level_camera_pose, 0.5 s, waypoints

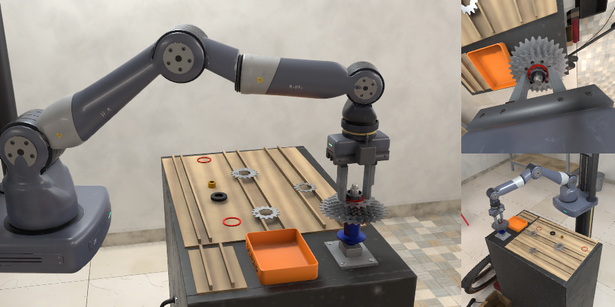R 239 481 1020, -1 100 1, 98 0 21, 42. Base. Camera 624, -1 36 93, 100 1 0
R560620505499600501598500521042 B500500500

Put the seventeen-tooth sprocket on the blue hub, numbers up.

R560620505499600500598500521056
